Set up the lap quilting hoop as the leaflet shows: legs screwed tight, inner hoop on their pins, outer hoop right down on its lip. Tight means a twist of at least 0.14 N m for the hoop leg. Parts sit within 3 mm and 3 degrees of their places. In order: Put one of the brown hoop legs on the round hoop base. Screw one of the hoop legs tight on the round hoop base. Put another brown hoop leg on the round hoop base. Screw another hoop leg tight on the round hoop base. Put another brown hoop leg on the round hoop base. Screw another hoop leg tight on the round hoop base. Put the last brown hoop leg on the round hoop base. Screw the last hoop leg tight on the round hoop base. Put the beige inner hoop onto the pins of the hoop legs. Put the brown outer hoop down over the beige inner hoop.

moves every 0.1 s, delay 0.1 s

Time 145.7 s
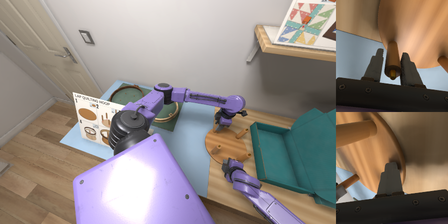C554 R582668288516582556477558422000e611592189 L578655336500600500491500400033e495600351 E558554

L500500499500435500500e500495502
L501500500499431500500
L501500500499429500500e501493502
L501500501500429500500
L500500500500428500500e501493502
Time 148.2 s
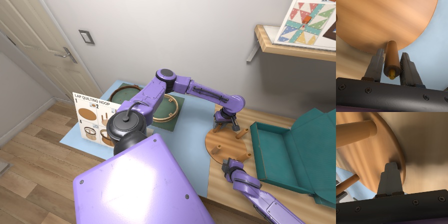C554 R582668288516582556477558422000e611592189 L578654336500600500400500492033e498583354 E558554

L500501500500510500500e499503500
L500500500500536500500
L500500500500553500500e500508499
L500500500500562500500
L500500500500566500500e498510499
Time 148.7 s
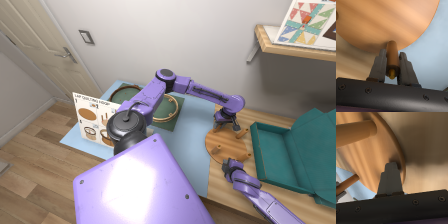C554 R582668288516582556477558422000e611592189 L578654335500600500401500514024e497585354 E558554

L500500500500568500500
L500500500500568500500e498509499
L500500500500568500500
L500500500500568500500e498508499
L500500501500568500500
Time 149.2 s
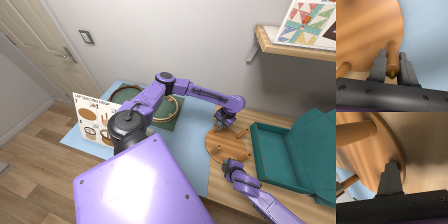C554 R582668288516582556477558422000e611592189 L578655335500600500455500589024e497588354 E558554

L500500501500568500500e499511498
L500500501500568500500
L500500501500568500500e498510498
L500500501500567500500
L500500501500567499500e497508499
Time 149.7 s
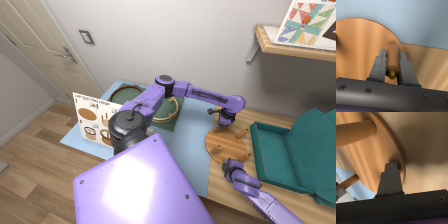C554 R582668289516582556477558422000e611592189 L578655335499600500540500592024e496591353 E558554

L500500501500568499500
L501500501500568499500e498510498
L501500501500568499500
L501500501500568499500e498509498
L501500501500568499500
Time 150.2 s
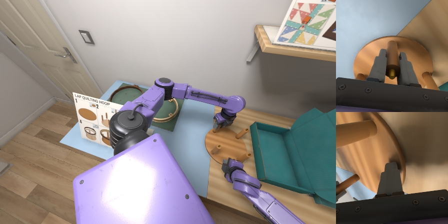C554 R582668289516582556477558422000e611592189 L578655335500600500598500519024e496594353 E558554

L501500501500568499500e498508498
L501500501500568499500
L501500501500568499500e498509498
L501500501500567500500
L501500501500568500500e498510497
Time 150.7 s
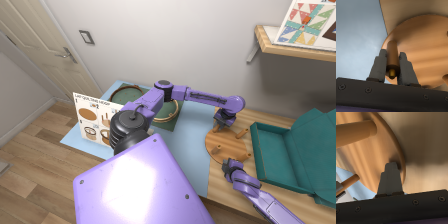C554 R583668289516581556477558422000e611592189 L578655335500600500571500429024e495597352 E558554

L501500501500568500500
L500500501500565500500e499508497
L500500501500547500500
L500500501500526500500
L501500501500511500500
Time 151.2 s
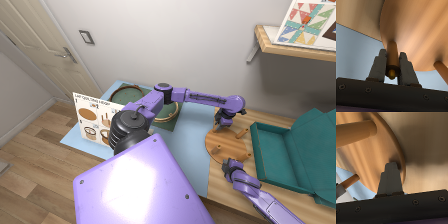C554 R582668289516581556477558422000e611592189 L578655335500600500485500401025e495600351 E558554

hold
hold
hold
L501500501500501500511
hold
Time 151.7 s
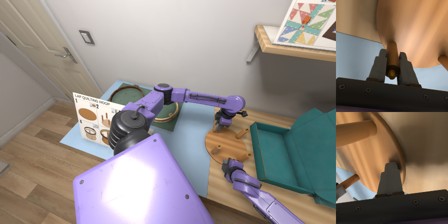C554 R582668289516581556477558422000e611592189 L578655335500600500480500402024e495600351 E558554

hold
hold
R501500497 L500496500500499500500
R499494493 L500490500500498500500
R498482487499503501500e503492487 L500478500500497500500
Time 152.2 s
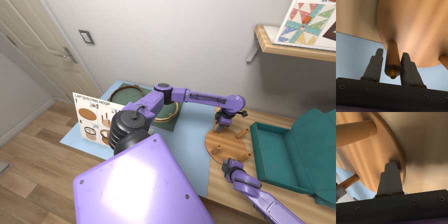C554 R582668287516582555476557422000e611592188 L578653335501600500480500402035e495600351 E558554

R496467482500506503500e504486482 L500465499500495500500
R496460480500511506500e503484482 L493457501501493498507
R496461483500516509500e503483486 L480455506503491494500
R498465488499520511500e502487492 L465462511505489490500
R499470492499522512500 L453473516507488487500
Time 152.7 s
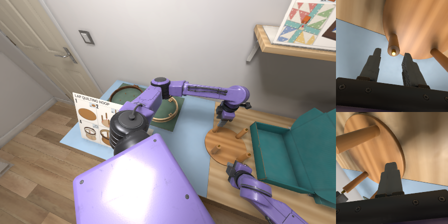C554 R581654281517583552459555427000e612586182 L572638337506600503490504401042e488592355 E558554

R499472493499523512500 L444483519508488487500
R500472494500524512500 L440489520507488489500
R501473494500524512500 L438493520506488492500
R501473494500523512500 L438496521504488495500
R501473495499523512500 L438500524503488498500
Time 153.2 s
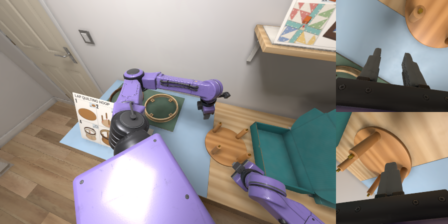C554 R581643278519587546431545443000e613582182 L551632344519597515507513401042e463585357 E558554

R501473496499523512500e501485503 L438502527501487501500
R501473497499523512540 L438506528498487504500
R501473498500523512540 L438511526496488506500
R501473498500522512540 L439518521493488507500e459469473
R501473498500522512540 L439524513491489508500
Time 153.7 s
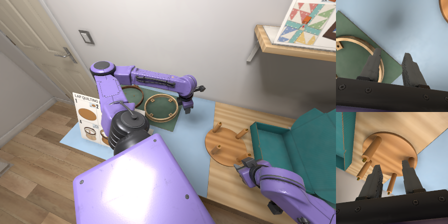C554 R582631277517590539408529473049e613574183 L523635355513598516525512404042e433570346 E558554

R501473499500523512540 L441531506489490508500
R501473499499523512516 L445536500489492508500
R501473500499523512500e499481502 L454541498490493507500
R501473500499522512500e498484503 L466545497492495505500
R501475500500521511500 L479541498495497503500
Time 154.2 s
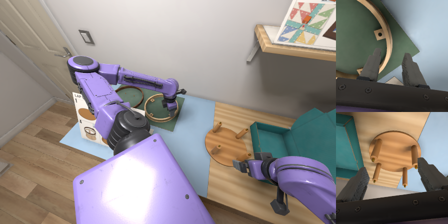C554 R582619276513593533401513504094e613565184 L502651356502600502536501407042e426562339 E558554

R502476501500520511500 L489534499
R501480500500517509500 L496522499
R501484500500513507500 L499512499
R500490500500508504500
hold
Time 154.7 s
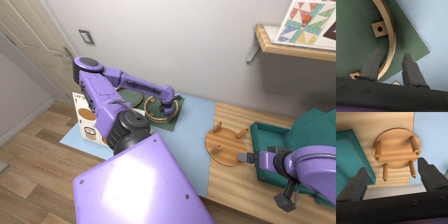C554 R582611277509595531403501526094e612560183 L499660355501600500537499407042e427564340 E558554

R501498500500502501500
hold
hold
hold
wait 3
L499499499
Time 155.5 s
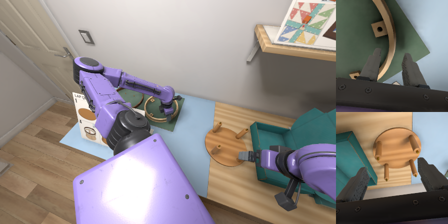C554 R583611277509595530404500528094e612559184 L499660355501600500537500407042e427564340 E558554

hold
hold
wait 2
L500505501
L499510501
L499515501500500501500
